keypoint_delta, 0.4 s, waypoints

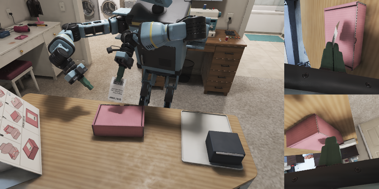R -265 533 785, 66 72 -20, 36 -7 93, 0. L -109 463 748, -24 70 -67, 26 71 66, 0. Base. Camera 669, 0 59 80, 100 -1 0

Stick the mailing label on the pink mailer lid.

R500500500 L500499500501504503499498497 B525444555
